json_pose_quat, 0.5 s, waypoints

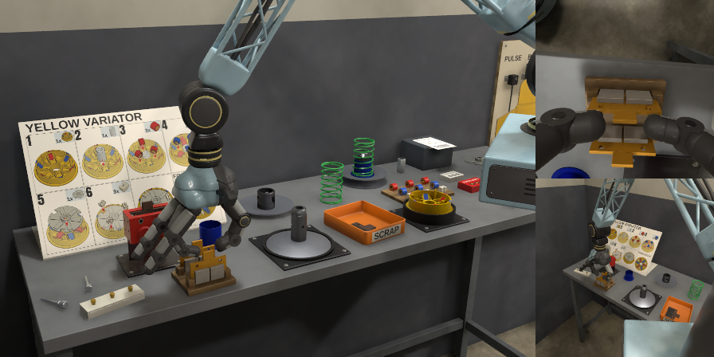R 625 358 75, 0 0 -100, 54 84 0, 31, tips 0 -28 158, 30 125 157, 0 26 160, -30 125 157. Camera 68 1185 568, 44 -84 -33, -89 -46 0
{"arm": {"position": [0.625, 0.358, 0.075], "rotation": [0.001, 0.283, 0.959, -0.001], "gripper": 0.031, "thumb": [0.000, -0.028, 0.158], "index": [0.030, 0.125, 0.157], "middle": [0.000, 0.026, 0.160], "ring": [-0.030, 0.125, 0.157]}}

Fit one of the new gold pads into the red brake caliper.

{"arm": {"position": [0.626, 0.358, 0.066], "rotation": [0.002, 0.283, 0.959, 0.000], "gripper": 0.029, "thumb": [0.000, -0.026, 0.158], "index": [0.030, 0.124, 0.157], "middle": [0.000, 0.024, 0.160], "ring": [-0.030, 0.124, 0.157]}}
